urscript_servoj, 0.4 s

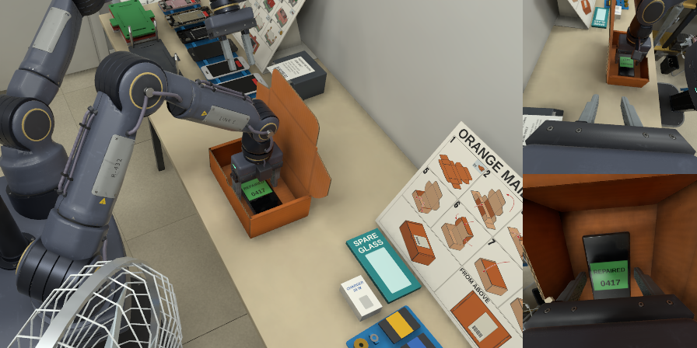R joints -46 60 -42 86 21 52 -87, 511 -44 17, 0 0 -100, 100 2 0, 87. L joints 35 51 64 61 -27 84 -73, 581 188 204, 1 -63 -77, -100 -2 0, 40. Torso joints 451. Base. Camera 149 -735 977, 31 57 -76, 90 -44 3
servoj([-0.7998, 1.0418, -0.7385, 1.4966, 0.3708, 0.9051, -1.5104]) # right
rq_move(54) # right
servoj([0.6072, 0.8986, 1.1183, 1.0696, -0.4642, 1.4592, -1.2694]) # left
rq_move(162) # left
set_torso([0.451])
set_base([0.000, 0.000, 0.0000])

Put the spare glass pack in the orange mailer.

servoj([-0.8454, 0.9496, -0.7715, 1.4625, 0.3142, 1.0288, -1.4713]) # right
set_base([0.000, 0.000, -0.0001])
